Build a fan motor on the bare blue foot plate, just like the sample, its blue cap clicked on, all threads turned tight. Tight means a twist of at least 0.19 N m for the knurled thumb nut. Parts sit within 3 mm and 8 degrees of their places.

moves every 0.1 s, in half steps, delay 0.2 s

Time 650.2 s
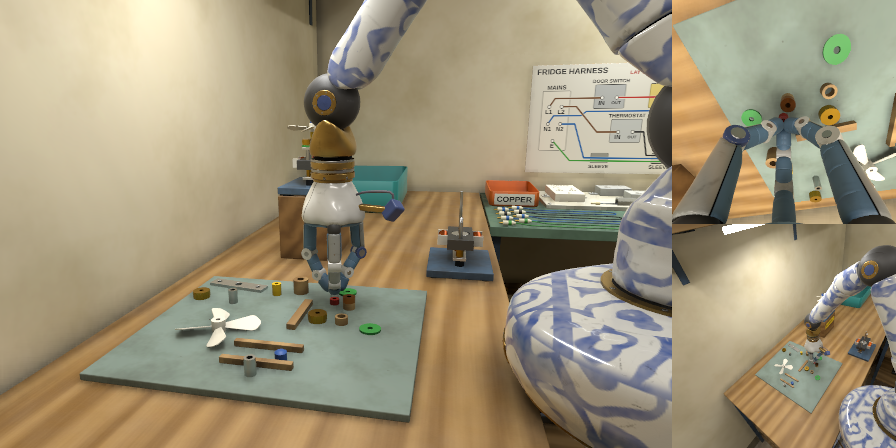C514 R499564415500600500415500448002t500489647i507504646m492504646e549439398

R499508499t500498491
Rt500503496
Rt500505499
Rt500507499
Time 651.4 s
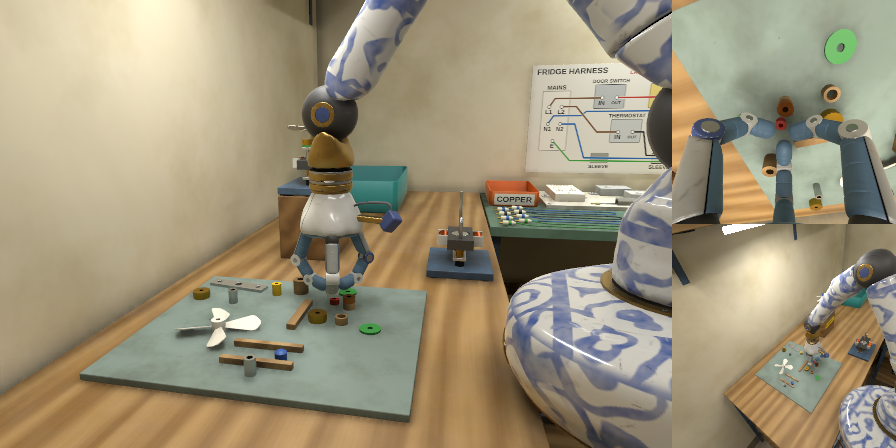C514 R498567415500600500415500448015t500481631i512507630m488507630e547440399

R503510503500508500500
R503510503500508500500
R501510501
R500512500
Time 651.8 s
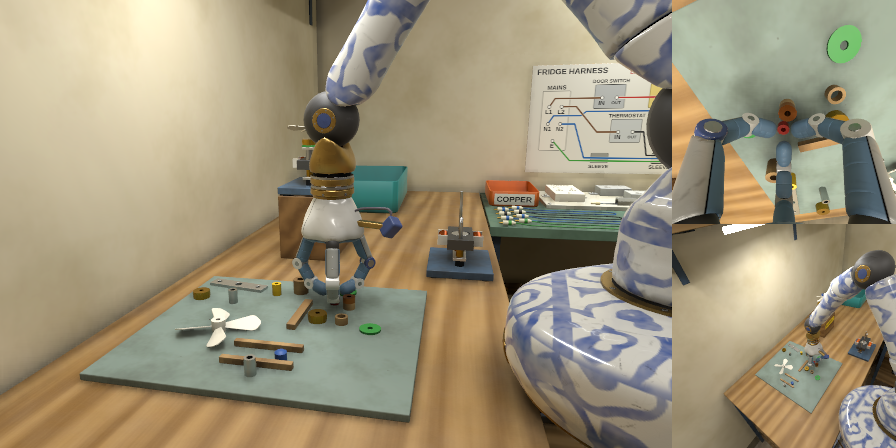C514 R499569415500600500412500452019t500482633i515509632m485509632e546441400

R500512500
R500510500
R500506500
R500500500
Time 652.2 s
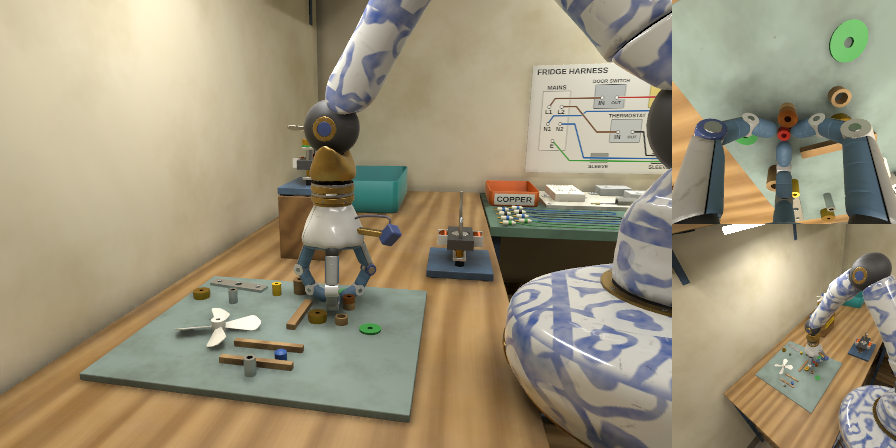C514 R499572415500600500411500454019t500482633i515509632m485509632e544443400

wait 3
Ri501500501
hold
Rt500504500i497498500m503498500
Rt500505500i496498500m504498500
R500500500m504498500
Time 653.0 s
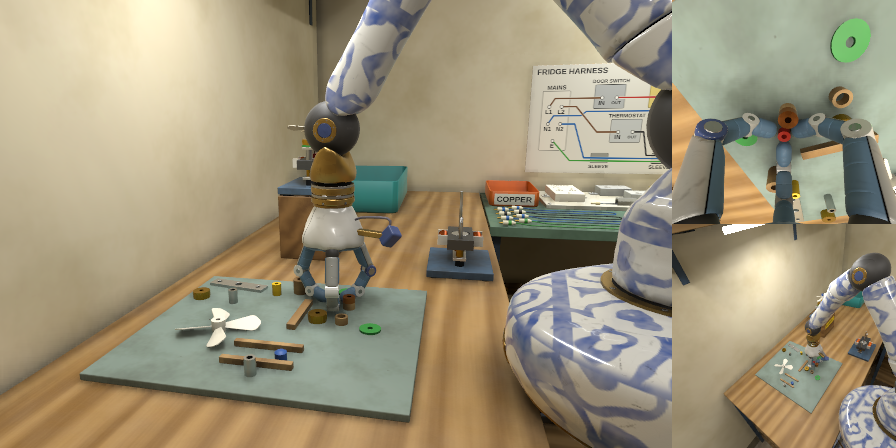C514 R499572415500600500411500454019t500482632i515509632m485509632e544443400

Rt500504500i496498500m504498500
Rt500504500i498499500m501500500
Rt500501499i498499498m502499498
Rt500502497i495497496m506497496
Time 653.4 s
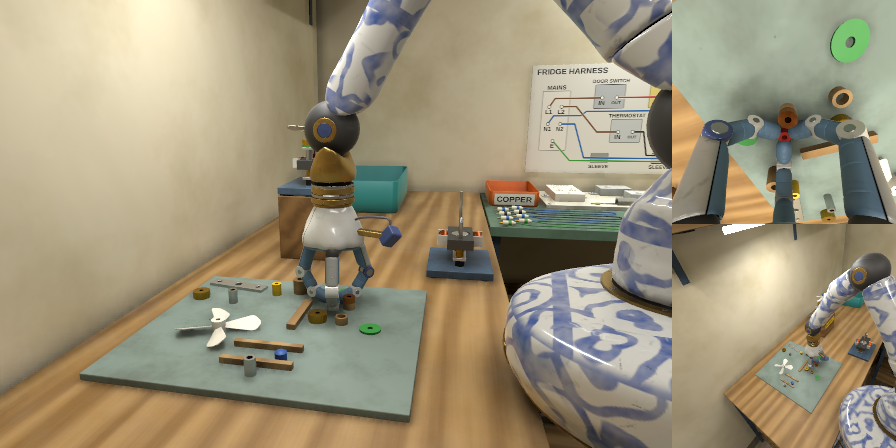C514 R499572415500600500411500454011t500487633i512507633m488507633e544443400

Rt500504496i492495494m509495494
Ri493496495m508495495
hold
hold
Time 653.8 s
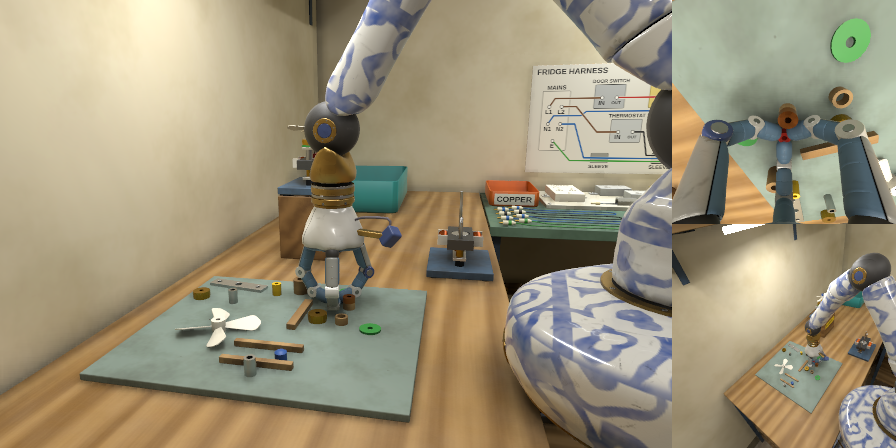C514 R499572415500600500411500454009t500488631i511506631m489507632e544443400

R500482500m507496495
R501458501
R512426508500502500500
R525400518500508500500
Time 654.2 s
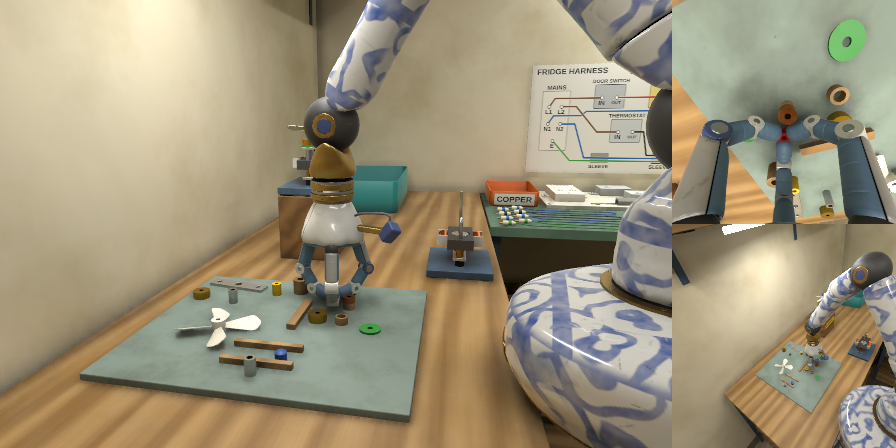C514 R499571416500600500411500454009t500488631i511506631m489506632e545442400

R549396539499518499500
R571408557499526499500
R586426570499532499500
R596436577499538499500
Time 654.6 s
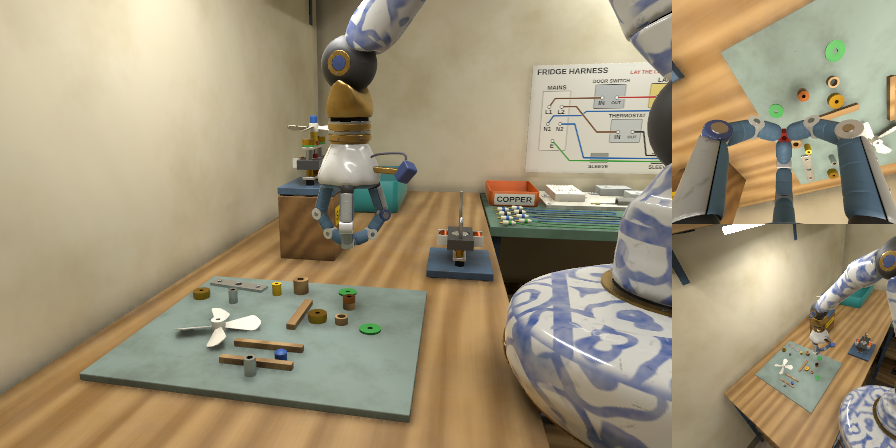C514 R507549422500600500407500463009t500488631i511506631m489506632e558432394

R600440579499540499500
R600440579500538500500
R600440579500538500500
R600446579500538497500
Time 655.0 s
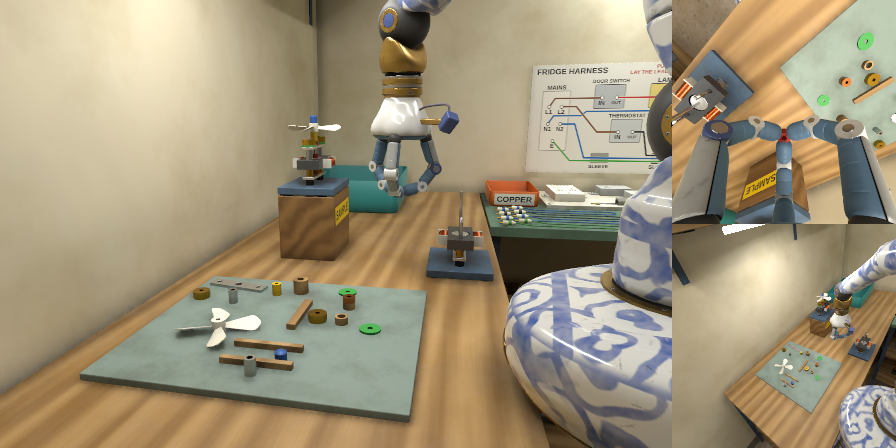C514 R527535438499600500401499489009t500488631i511506631m489506632e572426389

R596464577500536497500
R589488573500532497500
R563526551500520497500
R534554528
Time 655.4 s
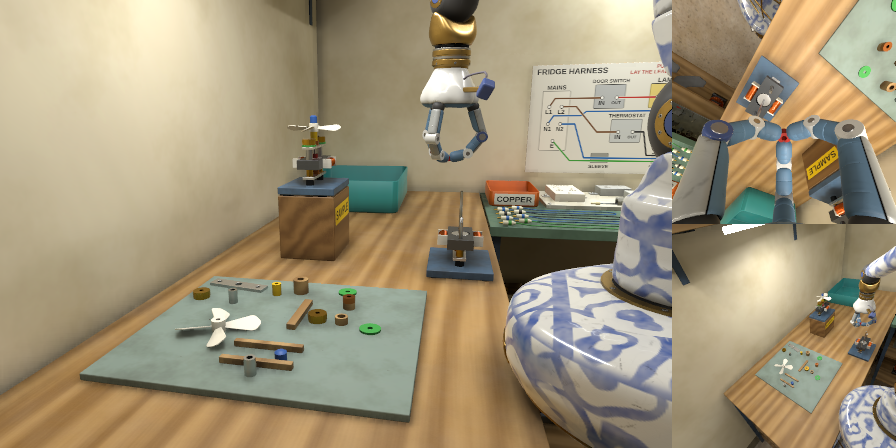C514 R548525455499600500401499517009t500488631i511506631m489506632e578425388

R512552510501502499500
R503532503
R500514500
hold
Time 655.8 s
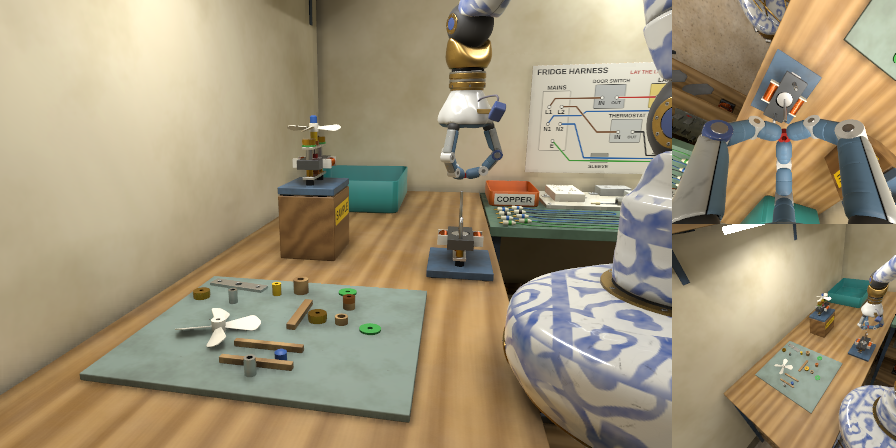C514 R555535460500600500403500523009t500488631i511506631m489506632e578428395

hold
R501500499
Ri493498496m506495495
R500500500
hold
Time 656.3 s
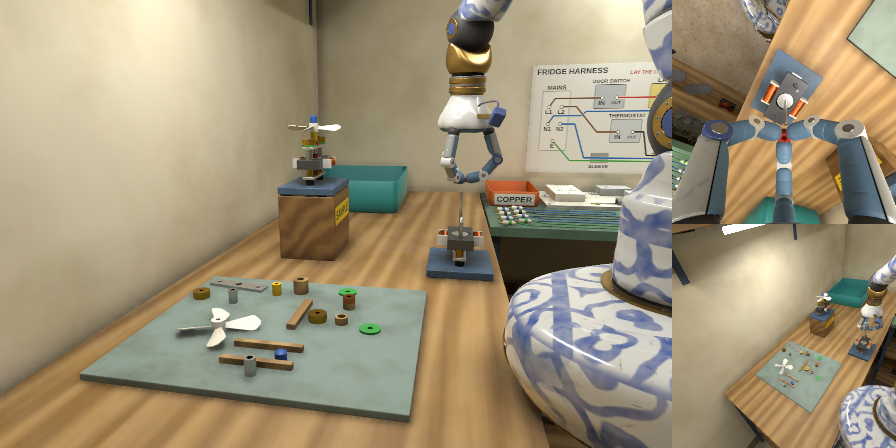C514 R555536460500600500403500523009t500488631i511506631m489506632e578428396

hold
hold
R499502499
R497506497
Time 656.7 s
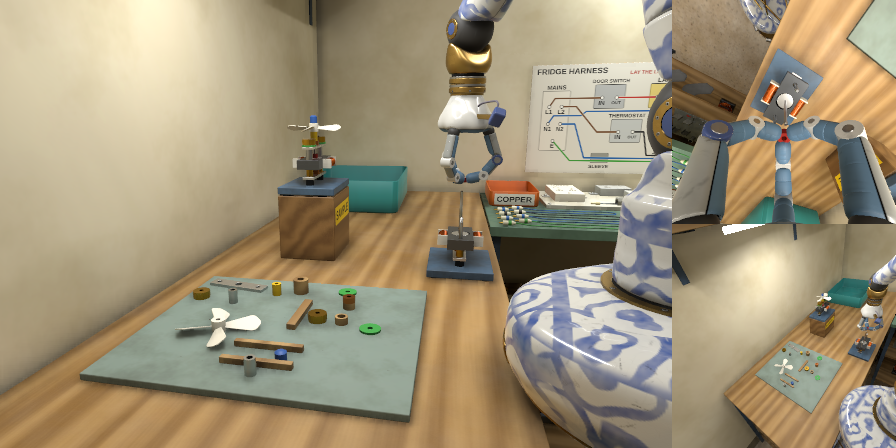C514 R555536460500600500403500523009t500488631i510506631m488506632e578428396

R497508497
R499510499m508497495
R500512500
R500512500
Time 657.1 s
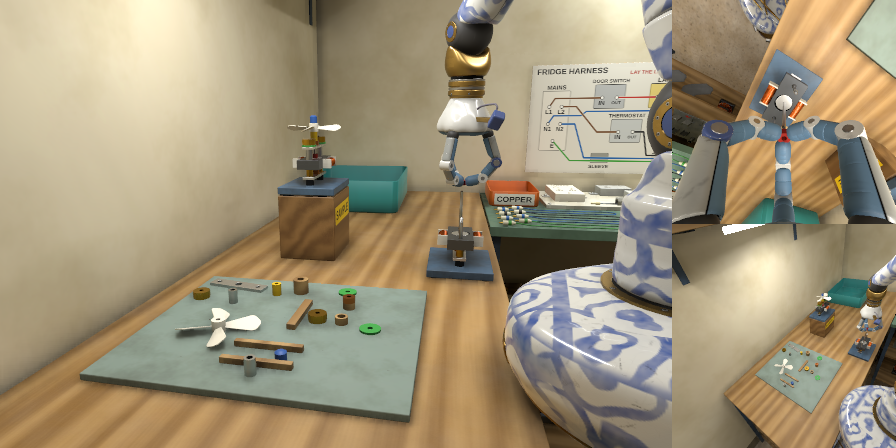C514 R555537460500600500403500523009t500488631i510506631m488505632e578428396

R500510500
R501510499
R500510500
hold
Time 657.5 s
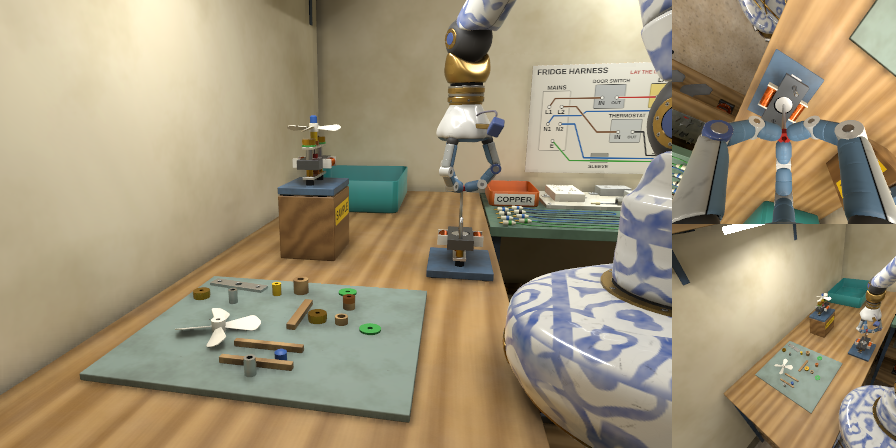C514 R555539460500600500403500523009t500488631i510506631m489506632e577429398

R500500500
hold
hold
R500514500
R500530500
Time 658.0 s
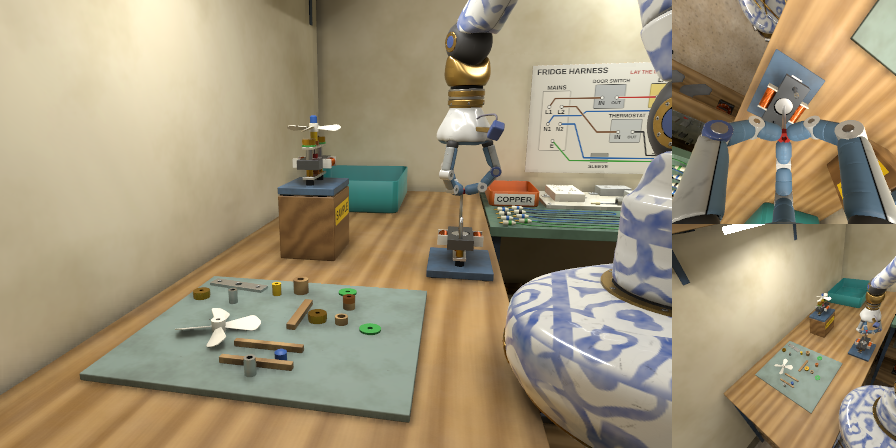C514 R555541460500600500403500523009t500488631i510506631m489506632e577429398

R500542500
R500548500
R500552500
R500550500
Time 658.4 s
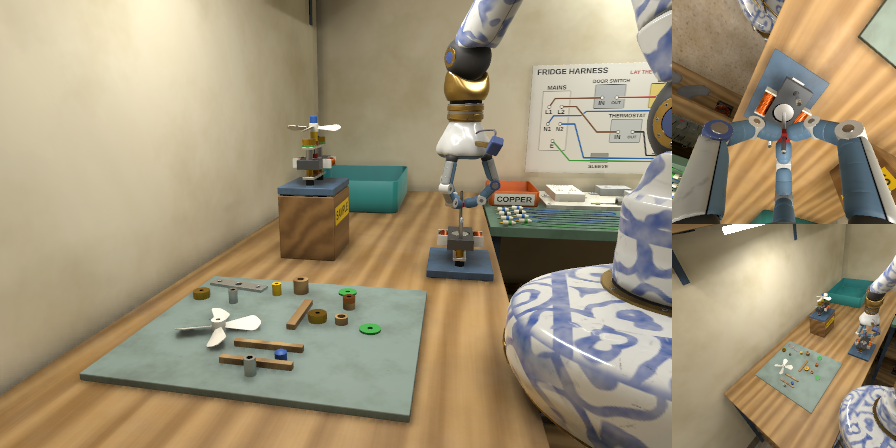C514 R555548460500600500403500523009t500488631i510506631m489506632e576431401

R499538501
R500524500
R500512500
hold
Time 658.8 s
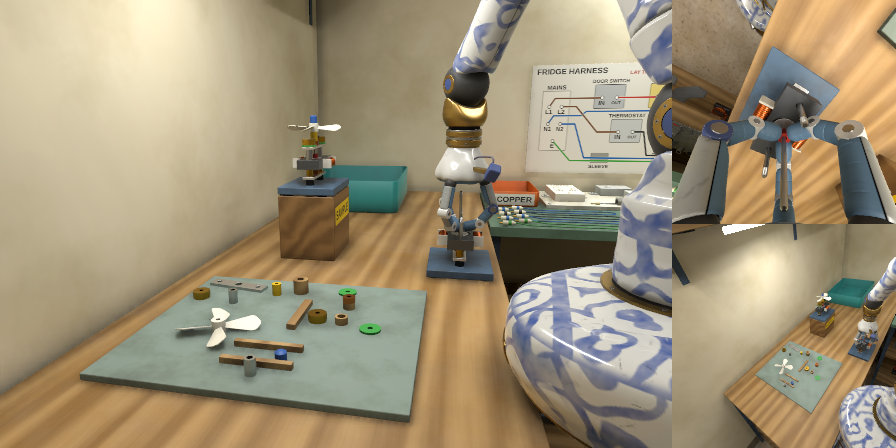C514 R555558460500600500403500523009t500488631i510506631m489506632e574434408

hold
hold
R500500500t500503498i496497497m506497496
R500502500t500501500i498499499m502499499
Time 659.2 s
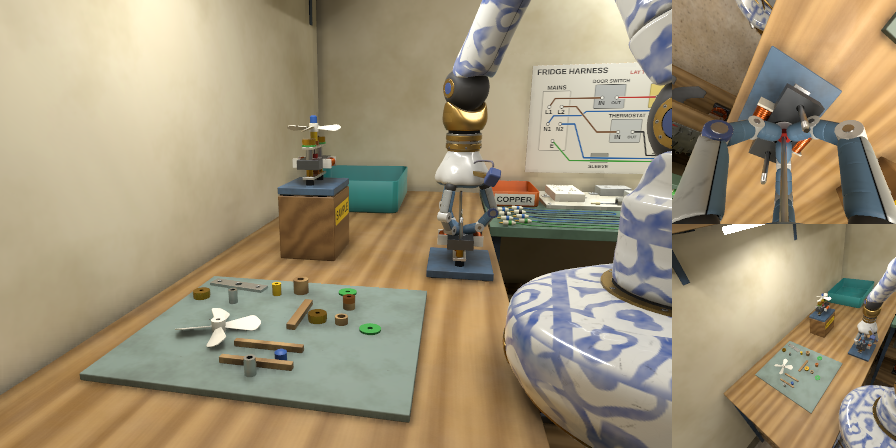C514 R555558460500600500403500523009t500488631i510506631m489506632e574435408

R500500500t500499500i500501500m499500500
R500498500t500499500i501501500m499501500
R500498500t500498500i502501500m498501500
R500494500t500497500i502501500
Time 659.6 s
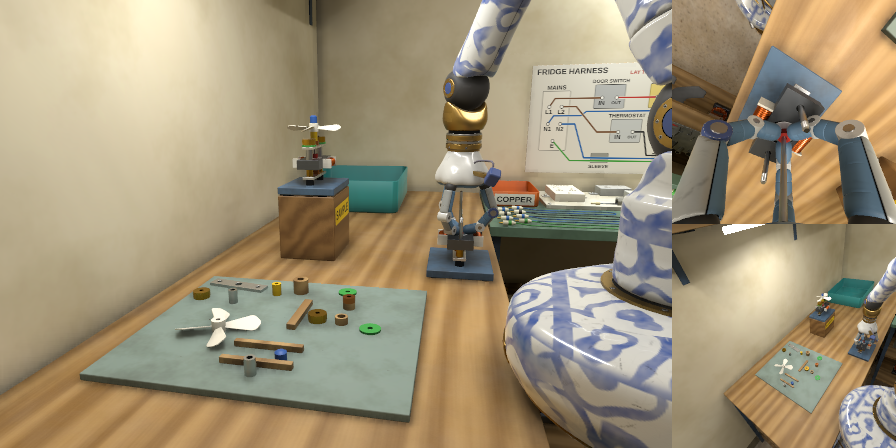C514 R555558460500600500403500523011t500487632i511507632m488507632e574435408

R500480500i502501500m498501500
R500462500t500498500i502501500
R501428499t500498500m499501500
R500394500
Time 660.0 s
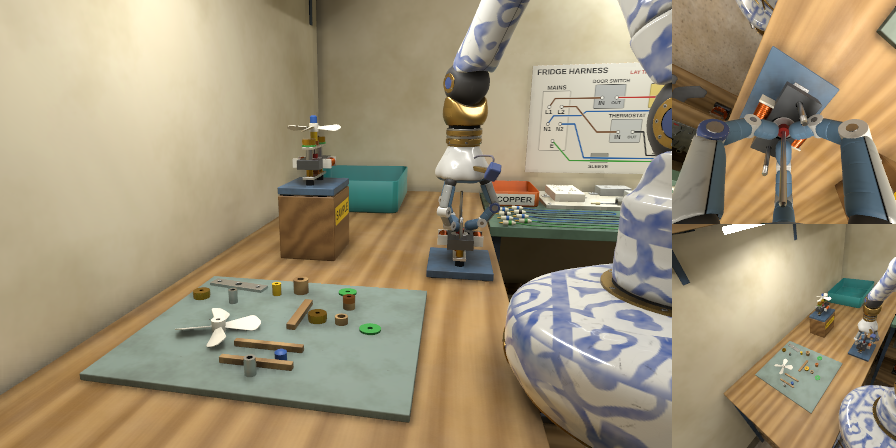C514 R555555460500600500403500523016t500484632i513508632m486508632e574434407

R494374497t500499501i501501501
R481378491
R440428471
R398486455
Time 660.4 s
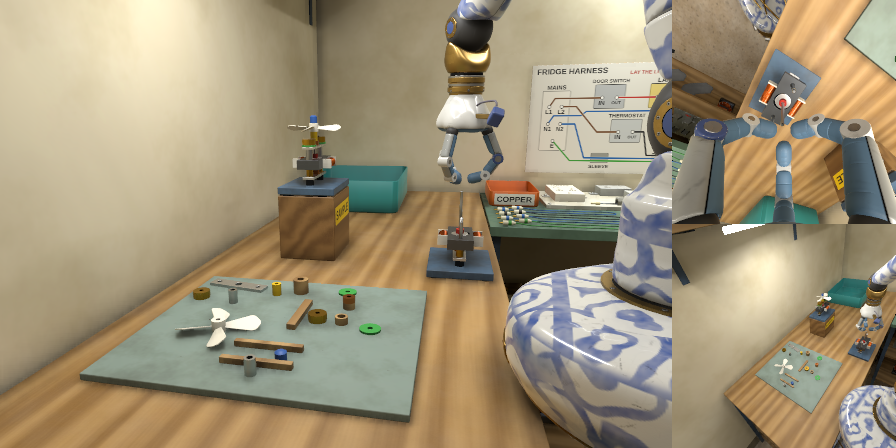C514 R554532460500600501403500523018t500482632i515509632m485508632e578428395

R378518447
R375528444
R376530443
R376532446
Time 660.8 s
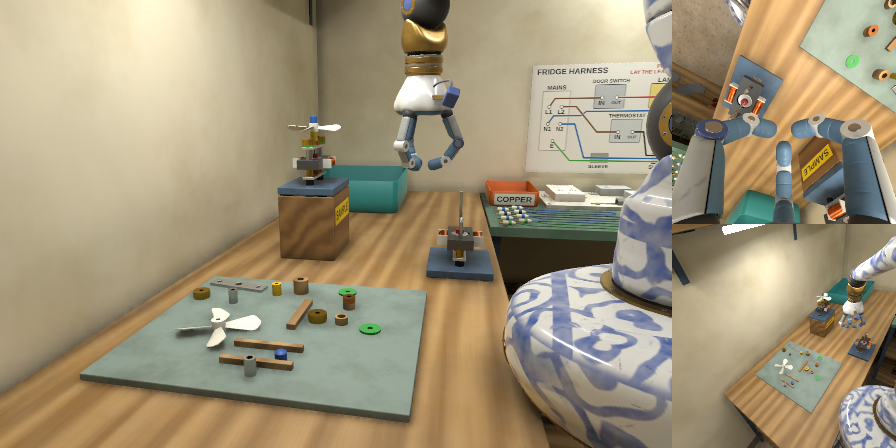C514 R532529450501600500403501523019t500482633i515509633m485508632e574427391

R376532446
R375530444500498503500
R378530444
R378532444
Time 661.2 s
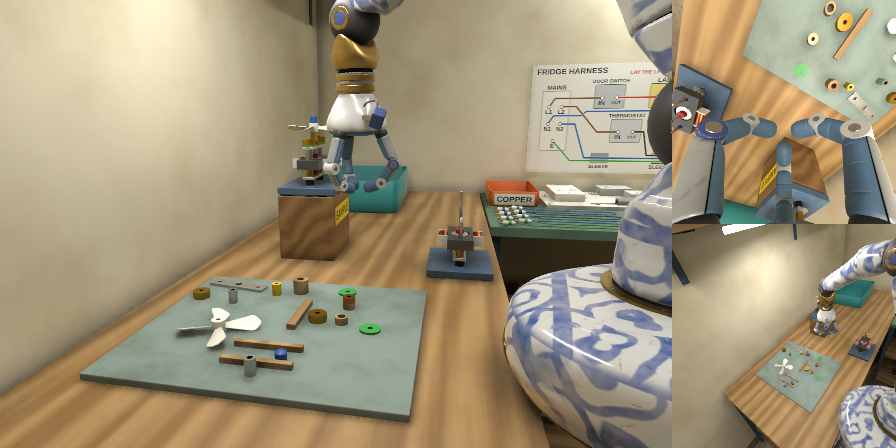C514 R505536438502600500403501523019t500482633i515509633m485508632e562431394

R376532446
R379536446
R393554452
R412572461
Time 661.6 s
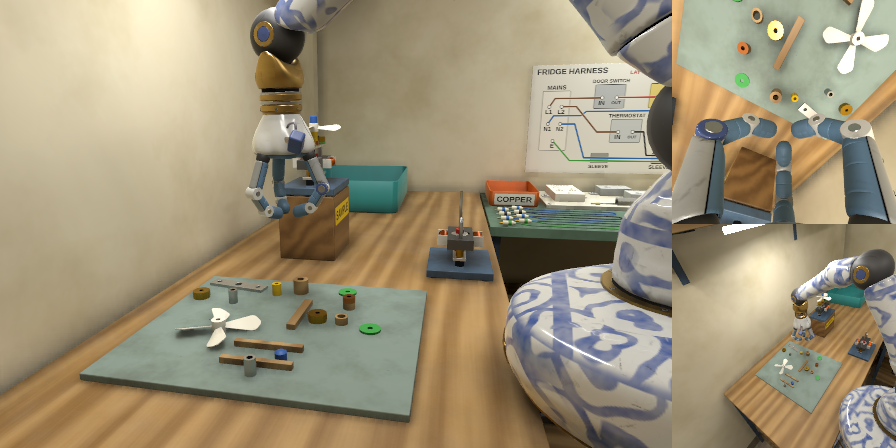C514 R478543426502600500403501522019t500482633i515509633m485508632e545440395

R443578477
R472572490e470542514
R490552498e485526514
R499532501
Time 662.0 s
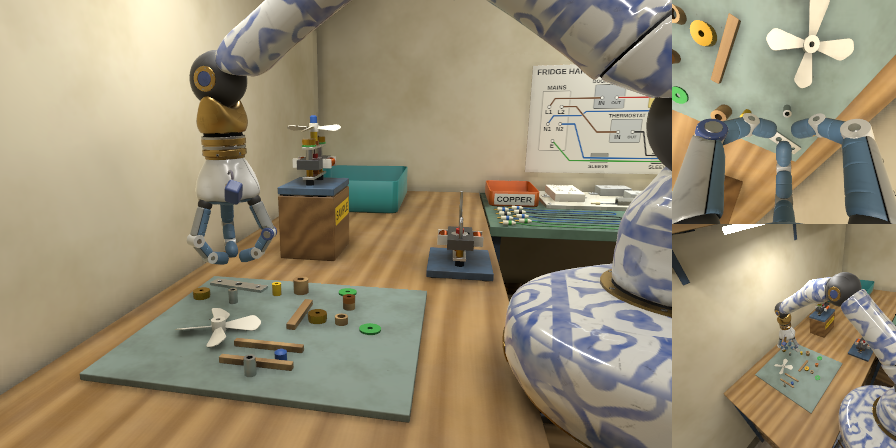C514 R462558418502600500402501522019t500482633i515509633m485508632e529453396

R500516500
hold
hold
hold
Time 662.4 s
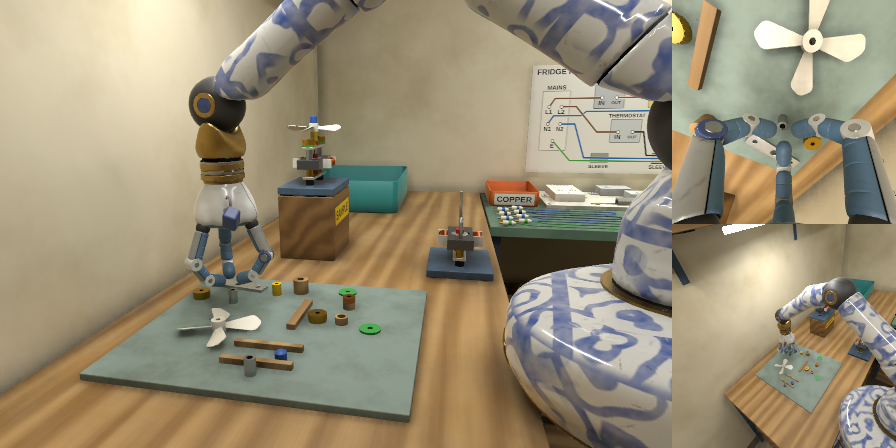C514 R461564418501600500402501522019t500482633i515509633m485508632e527457397

hold
R503514500499500501500
R504526502
R501528501
R500522500
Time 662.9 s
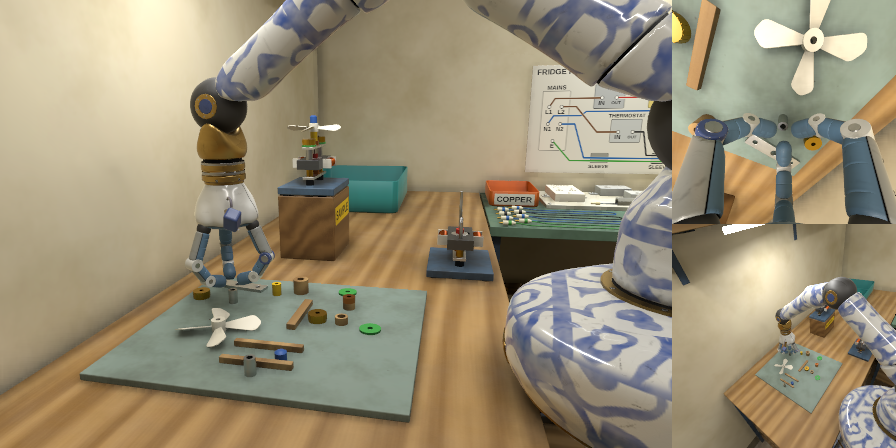C514 R462565418500600500403500522019t500482633i515509633m485508632e527458398

R500512500
hold
hold
hold
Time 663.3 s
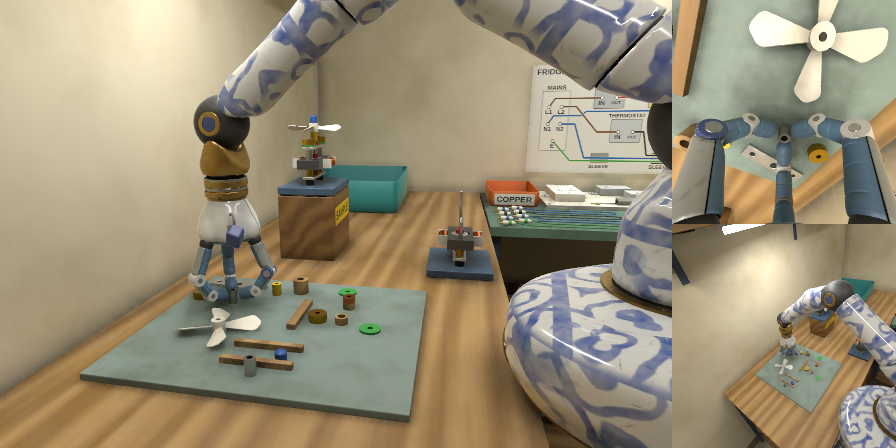C514 R462570418500600500402500522019t500482633i515509633m485508632e526460399

Rt500505500i496497500m504498501
hold
Rt500505500i496497500m504498500
Rt500505500i495497500m505497500
Rt500501499i498499499m502499499
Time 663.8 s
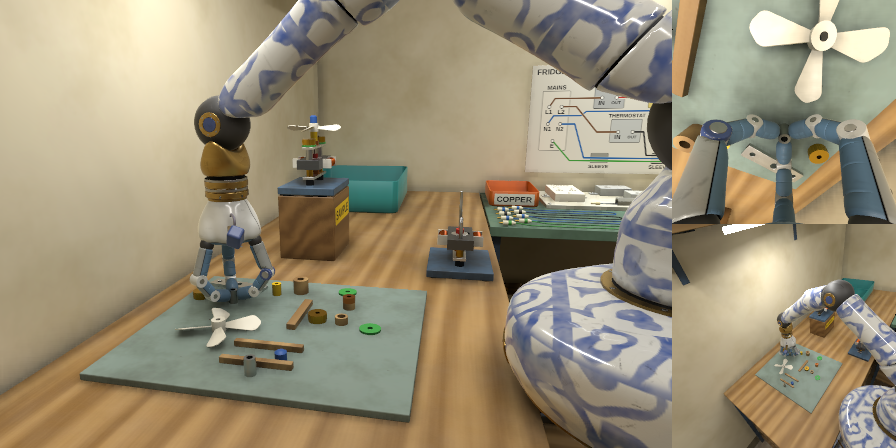C514 R462570418500600500402500522013t500486633i513507633m487507633e526460399

Rt500503497i495497496m506497496
Rt500506495i491495492m509495492
Rt500507495i490495492m510494492
Ri491495493m509495493
